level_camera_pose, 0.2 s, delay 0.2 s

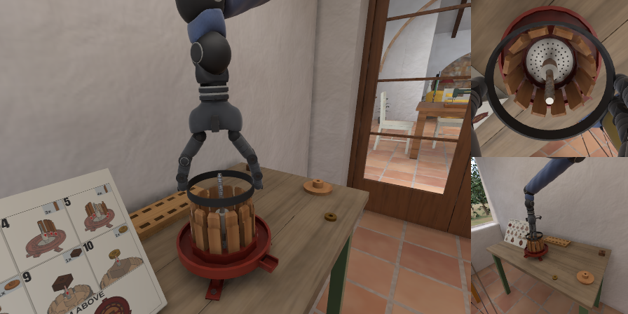R -45 208 465, 0 100 0, 100 0 5, 148, tips 0 -85 177, 15 85 179, -15 85 179. Base. Camera 418, -1 31 95, 100 5 0
R489552366500600500600500505148t500500500i500500500m500500500 B500500500

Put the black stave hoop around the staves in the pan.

R488555366500600500600500505133t500513503i500491503m500489503
